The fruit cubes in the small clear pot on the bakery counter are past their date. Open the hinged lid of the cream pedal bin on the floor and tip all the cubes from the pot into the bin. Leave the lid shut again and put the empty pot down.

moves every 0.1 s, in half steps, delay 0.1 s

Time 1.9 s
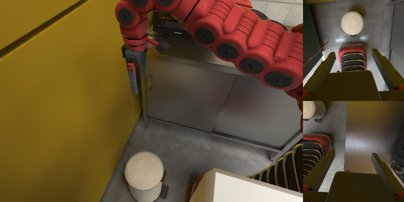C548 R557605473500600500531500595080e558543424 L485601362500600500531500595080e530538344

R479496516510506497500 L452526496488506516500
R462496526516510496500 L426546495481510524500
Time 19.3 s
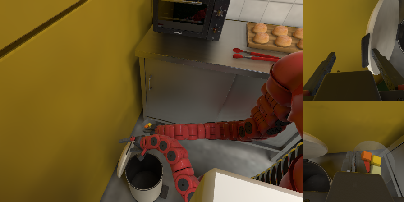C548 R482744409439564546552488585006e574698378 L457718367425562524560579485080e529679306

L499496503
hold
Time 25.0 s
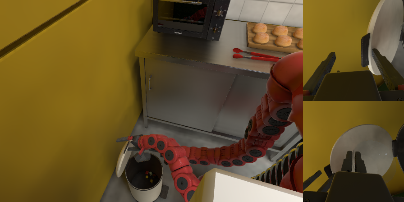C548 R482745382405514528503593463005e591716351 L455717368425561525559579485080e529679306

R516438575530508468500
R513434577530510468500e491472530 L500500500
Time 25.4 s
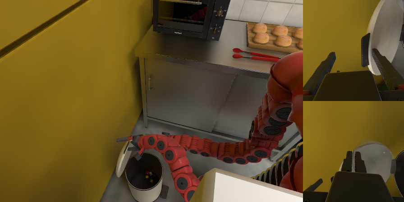C548 R485735395410526535520596479005e593712354 L455718368425561525559579485080e529679307

R503418576530510468500e466462555 L496550502500504500500
R499410573530510468500 L496558500500504500500
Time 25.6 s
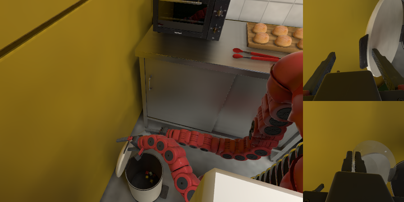C548 R485729401413531539529595487005e592709359 L455720369425561526559579484080e529680307

R495406574529510466500 L496552502500506500500
R492406573529508466500 L502546499
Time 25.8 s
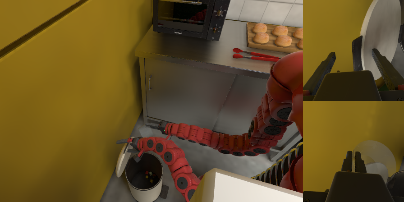C548 R486723407417536544537593495005e590706364 L454725369426561527559579483080e530682307

R488404570529506466500 L523528492
R487408569528506464500 L550514484
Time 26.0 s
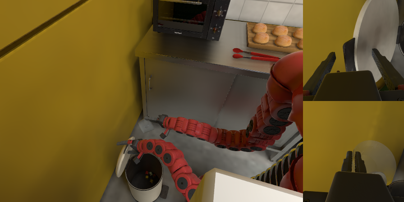C548 R485715414422539549546589501005e585701370 L454729369426562527559579482080e531684308

R486406567527504462500 L580508472499500503500
R487406564527502462500 L601514463
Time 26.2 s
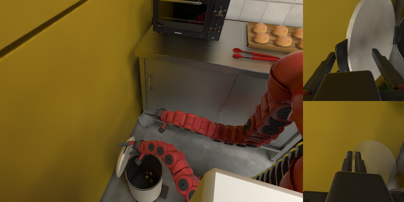C548 R484707419427543553554583508005e580696376 L457731368426562528559579482080e532685306

R485402565525500463500 L615524460
R485402565525498463500e428410569 L622536460498500496500
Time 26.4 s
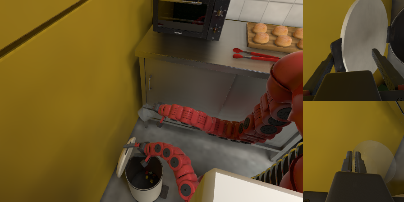C548 R483700425432546557563576514005e574690381 L465732365425561527558579482080e535687300

R485398565525496463500 L619548460
R485396565524494461500 L617560463498500492500
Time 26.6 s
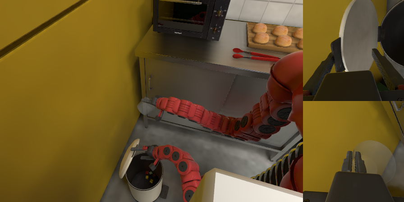C548 R481692430436549560571568520005e568683387 L475734362425560527558580482080e539690295

R487392564523492462500 L606576465498500492500
R488390561523492462500 L597590469500500491500
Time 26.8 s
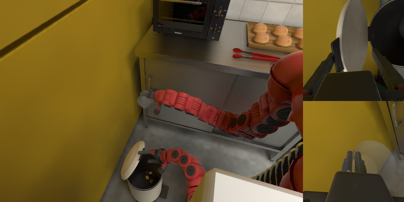C548 R480684436441551562577558526005e563675392 L485739359426562527559579481080e544694291

R491390562523488462500 L579606470499500494500
R492392561521488463500 L565616478501502493500
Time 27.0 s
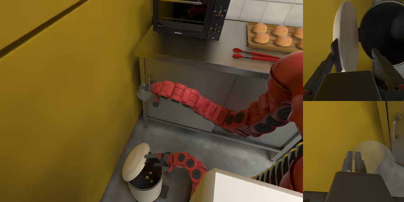C548 R479675441444553564582548532005e557666396 L493746357428563527561577481080e549698289

R493386563520484466500 L552616483
R495384562520484466500 L538612486501504493500
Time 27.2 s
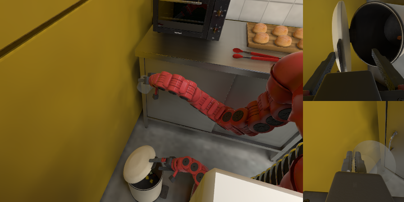C548 R478664448449555566586533539005e551654401 L500758355429565528562576481080e555705287

R501386564518482467500 L528594489
R504384562518480470500 L518576492
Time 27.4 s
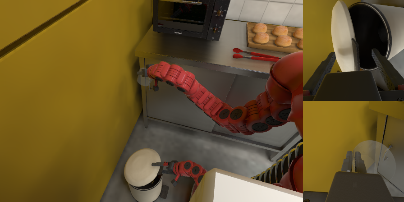C548 R477657452451556566587525543005e549649402 L503765354430565528563576481080e557706287

R508386564516478475500 L511556496
R509388566515478478500 L506540499
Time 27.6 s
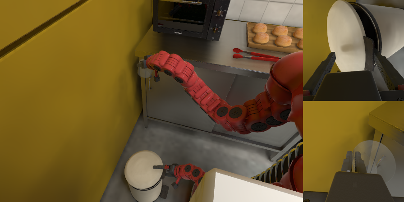C548 R477648457452558566586515549005e546640403 L504773353431566528563575481080e559709288

R512392571514476481500 L504528500
R514400579513476482500 L504522500499502498500
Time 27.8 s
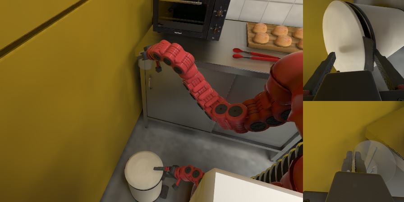C548 R478639463452558565583507555005e543633405 L505777353431566528563575481080e560711289

R515416590511472483500 L506516499
R515434601509470484500 L503512496
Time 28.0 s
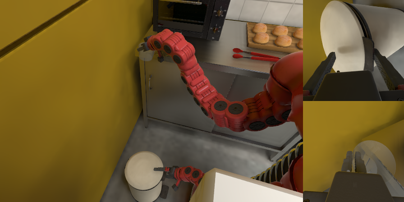C548 R478630469450559563579501561005e541624406 L505779353431566529564575480080e561711289

R512464610507468484500 L503510496499500498500
R508492610505470488500 L503510496
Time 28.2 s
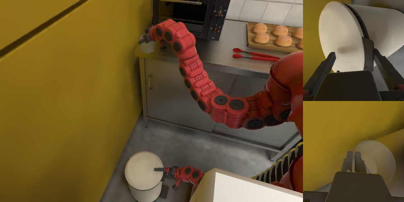C548 R480624480447561559572494570005e539612412 L506781353431567529564574480080e561712290

R505522593504474491500 L503510496
R502540570503480494500 L505508497
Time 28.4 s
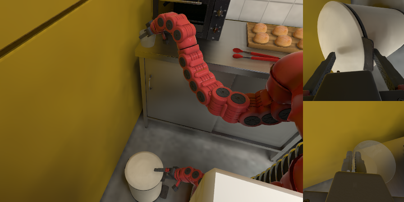C548 R480623487446563555566492574005e539609415 L506781353432567529564574480080e561712290

R499546544503486496500 L519494494502502499500
R497544527 L535480490
